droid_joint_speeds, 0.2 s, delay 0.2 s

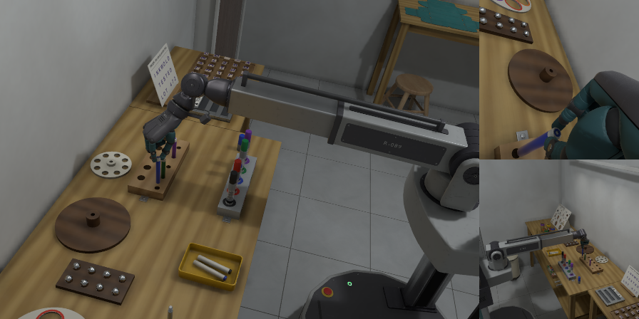R joints 11 91 261 29 -67 -53, 857 -64 148, 0 0 -100, 81 59 0, 0, tips 15 39 121, 16 62 122, 7 32 74, -8 28 65, -17 30 57. Torso joints 614. Camera 711 992 1021, -6 -78 -62, -99 -3 13

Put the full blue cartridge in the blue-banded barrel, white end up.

[0.02, 0.02, -0.024, 0.00, -0.03, -0.01, 1.00, 0.000, 0.000, 0.000, 0.000, 0.000, 0.000, 0.000, 0.000, 0.000, 0.000, 0.000, 0.000, 0.000, 0.000, 0.000, 0.001]
